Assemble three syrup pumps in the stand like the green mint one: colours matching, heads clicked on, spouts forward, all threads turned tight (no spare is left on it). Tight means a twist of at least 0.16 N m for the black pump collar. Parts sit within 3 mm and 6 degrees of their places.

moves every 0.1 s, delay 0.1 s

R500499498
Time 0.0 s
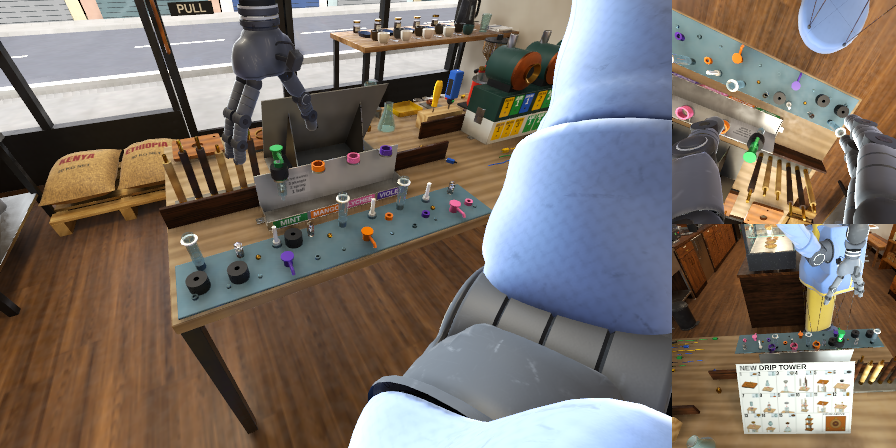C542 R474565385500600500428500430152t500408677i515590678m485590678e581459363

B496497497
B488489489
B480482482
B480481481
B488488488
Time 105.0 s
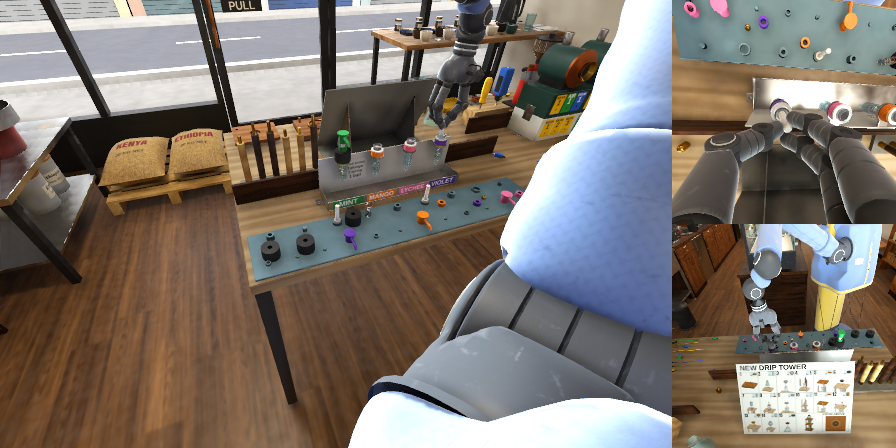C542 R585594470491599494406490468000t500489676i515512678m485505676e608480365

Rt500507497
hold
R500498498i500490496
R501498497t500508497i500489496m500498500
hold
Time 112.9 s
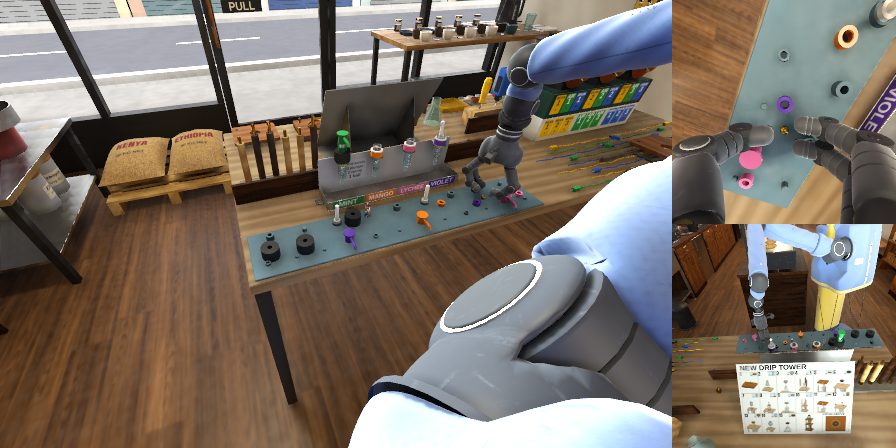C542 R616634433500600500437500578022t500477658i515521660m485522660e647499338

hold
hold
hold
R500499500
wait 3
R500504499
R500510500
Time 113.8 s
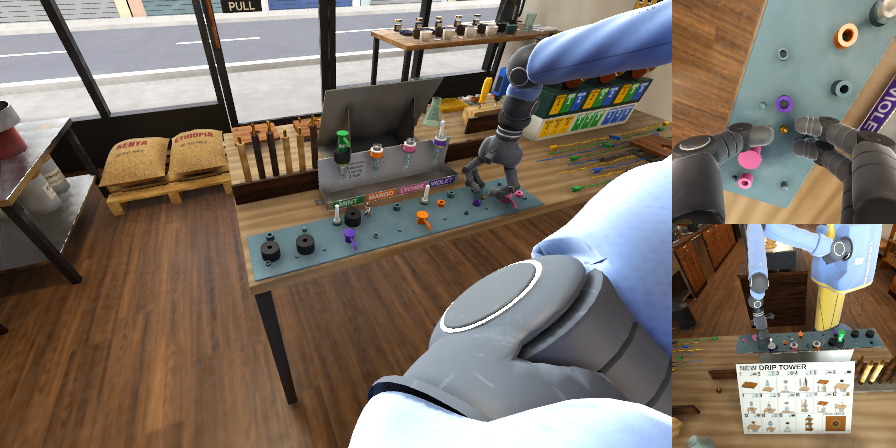C542 R616634433500600500437500578022t500477658i515521660m485522660e647500338

R500514500
R501513499
R501511499
R500508499
hold
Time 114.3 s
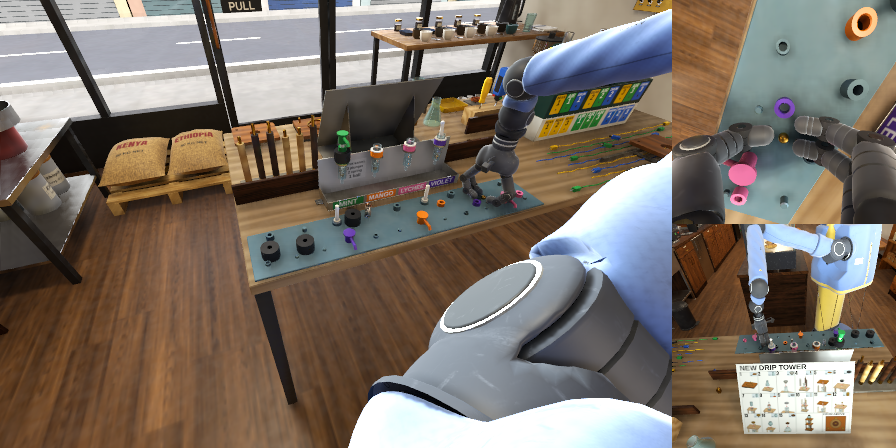C542 R616641434500600500437500578022t500477658i515521660m485521659e647503341

Rm500501502
R500501499
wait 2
R501499499t500504500i500496500m500498502
R501498499t500505500i500495500m500497501
R500498499t500505500i500495500m500496501
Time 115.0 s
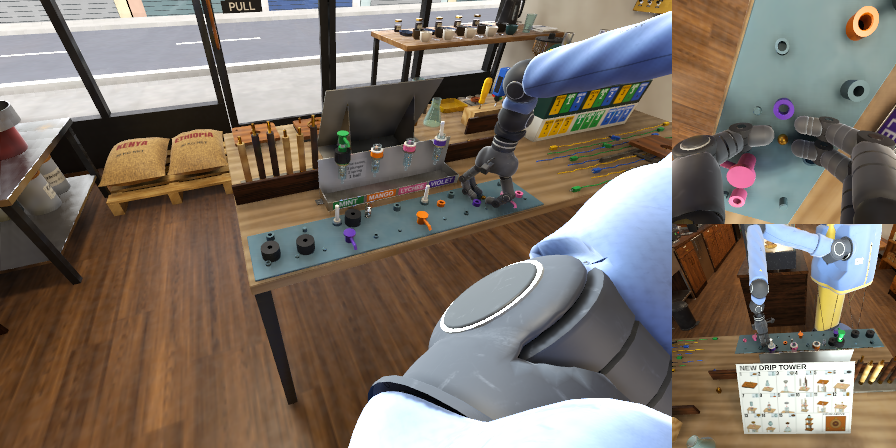C542 R616642434500600501437499578020t500478658i515521660m485520659e648503341

Rt500504500i500495500m500496500
R500498498t500503500i500495500m500496500
Rt500503500i500495500m500496500
Rt500503500i500495500m500496500
Rt500504500i500495500m500496500
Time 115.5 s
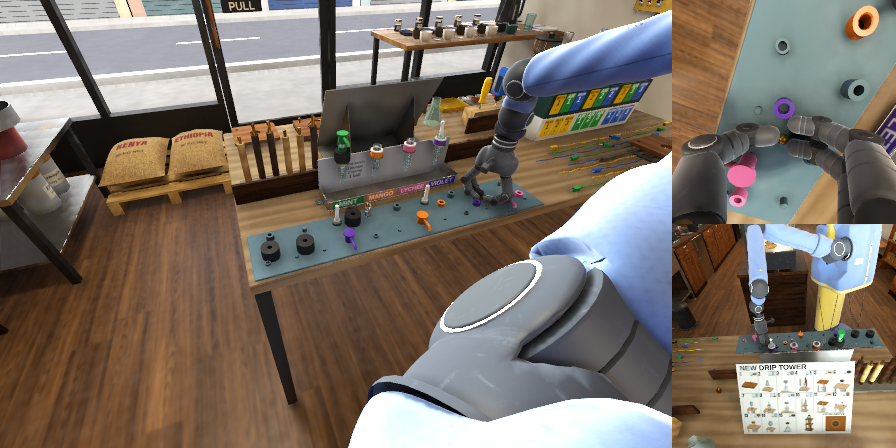C542 R616641434500600500437500578007t500484659i515513660m485514660e647503341

Rt500499500i500500499m500499500
Rt500501499i500500499m500499499
Rt500502498i500500499m500498498
hold
Ri500498500m500497499
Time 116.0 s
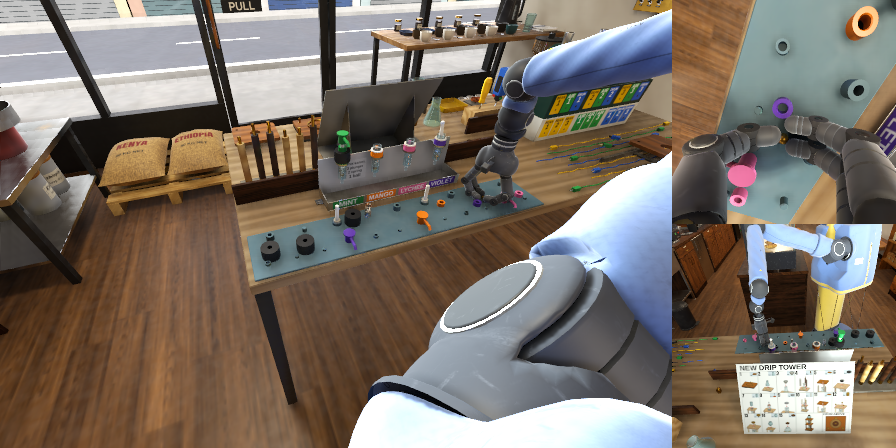C542 R616641434500600500437500578004t500485658i515510659m485513660e647503341

Rt500502499
hold
hold
R500489499t500503499
R498478500500498500500
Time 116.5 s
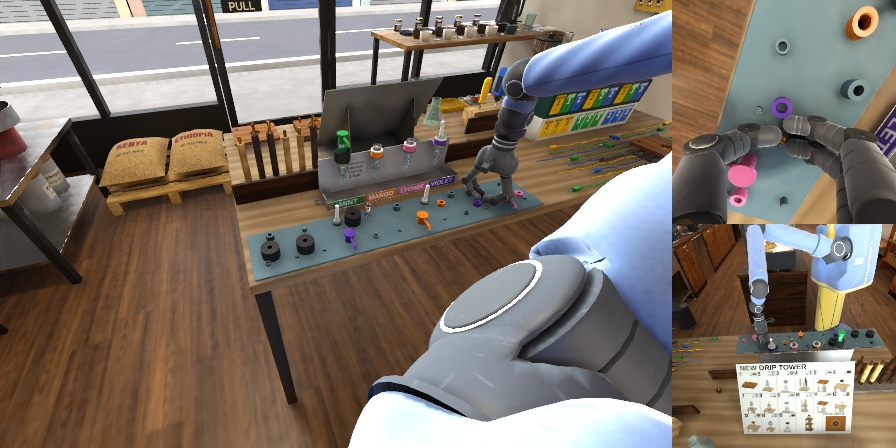C542 R616641434500600500437500578002t500486658i515508659m485513660e647503341

R493464501500492500500
R487456503500485500500
R477452508500478500500
R468451512500472500500
R460456515500468500500
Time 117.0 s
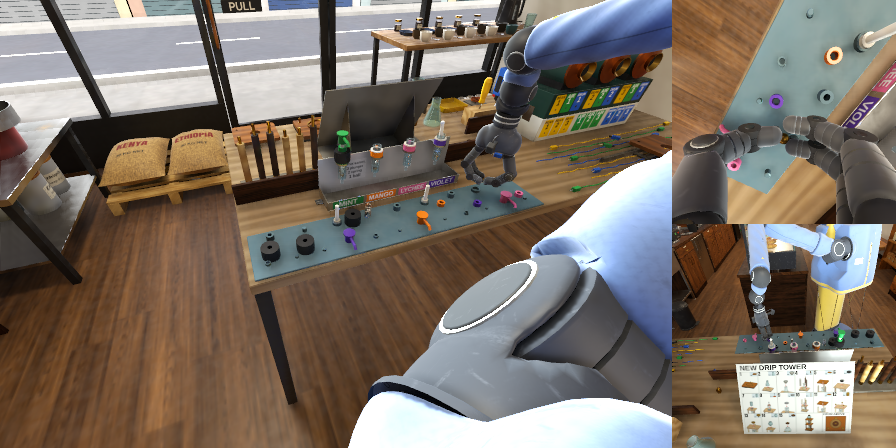C542 R611624436500600500423500564002t500486658i515508659m485513660e644495339

R455460517500465500500e473482521
R452465519500464500500e468483526
R450469519500464500500i500499500m500496498e466484526
R449475519500467500500e466487527
R450478519501470500500e465488526
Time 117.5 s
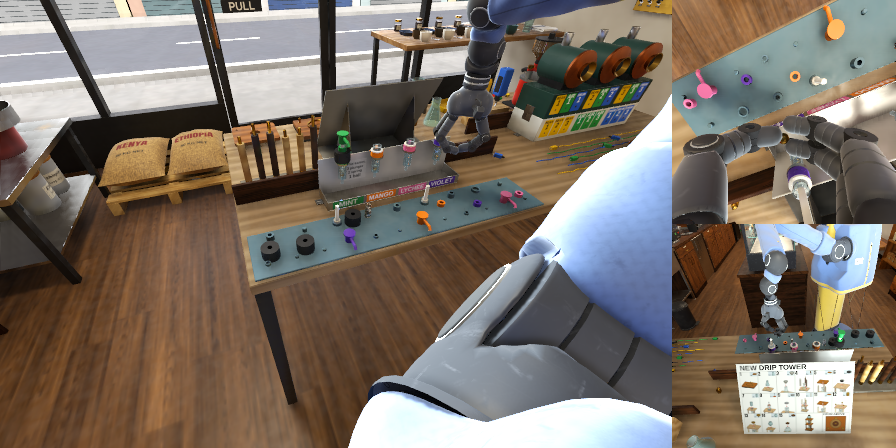C542 R588604446500600500400500507002t500486658i515508659m485513660e630484349

R452484518501476501500e466491525
R457490516500482501500
R466497513500489501500
R475504508
R487508504
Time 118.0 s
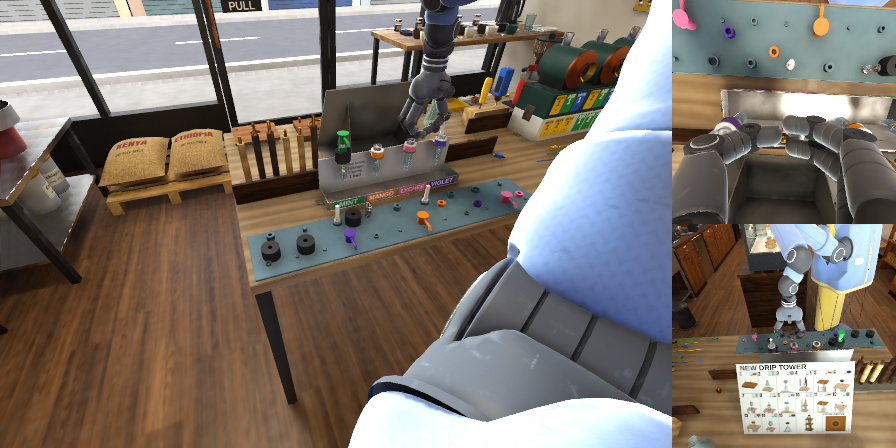C542 R565598455501600499405501468001t500486658i515507659m485513660e613478360

R495509501
R500506499
hold
hold
hold
